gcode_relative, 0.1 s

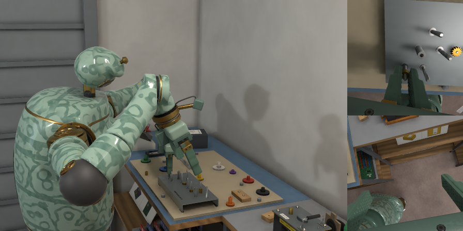R 399 -293 316, 39 14 -91, 34 -94 0, 110. L 348 244 79, 0 0 -100, 18 -98 0, 11. Base. Camera 361 -1271 680, 0 97 -24, 100 0 0

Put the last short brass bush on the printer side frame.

T2 G91 G1 X0.8 Y-0.2 Z-3.4 A0.0 B0.0 C0.0 S0.0
